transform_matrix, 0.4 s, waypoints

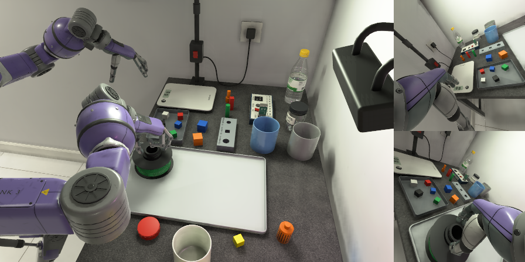R 529 -7 75, -1 -1 -100, 100 0 -1, 51, tips 15 13 125, 24 78 125, 6 80 125, -10 40 66. L 527 299 151, 0 0 -100, -100 0 0, 96, tips 15 12 123, 21 -106 124, 4 -106 125, -13 -107 122. Base. Camera 444 -609 649, 27 71 -65, 94 -35 0
right matrix: -0.001 1.000 -0.009 0.529 1.000 0.001 -0.010 -0.007 -0.010 -0.009 -1.000 0.075; gripper: 0.051; thumb: 0.015 0.013 0.125; index: 0.024 0.078 0.125; middle: 0.006 0.080 0.125; ring: -0.010 0.040 0.066
left matrix: 0.000 -1.000 0.000 0.527 -1.000 0.000 0.000 0.299 0.000 0.000 -1.000 0.151; gripper: 0.096; thumb: 0.015 0.012 0.123; index: 0.021 -0.106 0.124; middle: 0.004 -0.106 0.125; ring: -0.013 -0.107 0.122
base: 0.000 0.000 0.000

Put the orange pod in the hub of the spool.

right matrix: 0.120 0.993 -0.004 0.605 0.993 -0.120 -0.011 -0.124 -0.011 -0.003 -1.000 0.098; gripper: 0.041; thumb: 0.015 0.018 0.125; index: 0.024 0.075 0.125; middle: 0.006 0.076 0.125; ring: -0.010 0.041 0.067
